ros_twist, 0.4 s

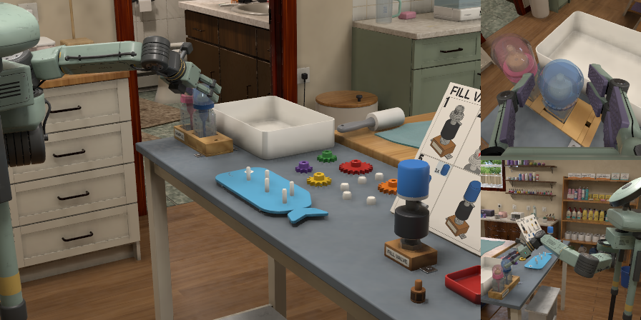R 818 90 156, 78 26 -56, 32 -95 0, 72. Base. Camera -526 -1540 642, 64 71 -31, 73 -68 -3

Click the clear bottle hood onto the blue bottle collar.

twist: {linear: {x: -0.057, y: -0.019, z: 0.093}, angular: {x: 0.00, y: 0.00, z: 0.00}}
gripper: {position: 0.072}
cmd_vel: {linear: {x: 0.000, y: 0.000}, angular: {z: 0.000}}
